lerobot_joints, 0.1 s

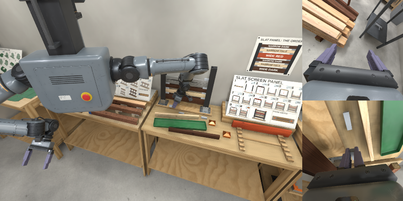R joints 9 93 -48 97 -42 15 28, 316 -532 73, 12 29 -95, -93 38 0, 14. L joints -57 55 -57 142 56 -112 18, -190 273 131, -78 22 -59, 11 97 22, 94. Torso joints 408. Base. Camera -662 -333 840, 81 -1 -58, -4 -100 -4
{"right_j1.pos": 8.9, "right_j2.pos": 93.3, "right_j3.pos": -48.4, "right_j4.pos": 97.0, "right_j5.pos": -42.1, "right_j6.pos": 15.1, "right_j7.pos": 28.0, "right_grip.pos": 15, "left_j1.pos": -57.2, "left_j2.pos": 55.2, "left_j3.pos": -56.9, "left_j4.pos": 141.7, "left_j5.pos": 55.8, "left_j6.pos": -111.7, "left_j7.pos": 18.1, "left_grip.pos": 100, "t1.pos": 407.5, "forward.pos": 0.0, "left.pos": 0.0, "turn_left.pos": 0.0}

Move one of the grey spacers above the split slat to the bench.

{"right_j1.pos": 7.9, "right_j2.pos": 87.5, "right_j3.pos": -48.9, "right_j4.pos": 91.6, "right_j5.pos": -41.7, "right_j6.pos": 12.9, "right_j7.pos": 24.3, "right_grip.pos": 0, "left_j1.pos": -57.2, "left_j2.pos": 55.1, "left_j3.pos": -56.9, "left_j4.pos": 141.6, "left_j5.pos": 55.8, "left_j6.pos": -111.8, "left_j7.pos": 18.1, "left_grip.pos": 100, "t1.pos": 407.7, "forward.pos": 0.2, "left.pos": 0.1, "turn_left.pos": 0.0}
